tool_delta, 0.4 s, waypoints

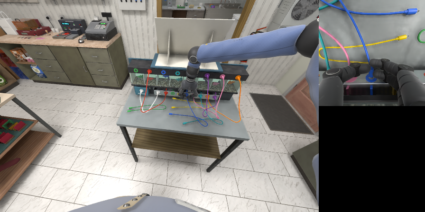R 209 644 693, 2 100 10, -98 -1 21, 0, tips 0 -14 159, 15 3 160, -15 13 161. Base. Camera 707, 0 73 68, 100 0 0

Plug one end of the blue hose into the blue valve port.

R485502499500500500500t500524483i500483487m500478487 B500500500
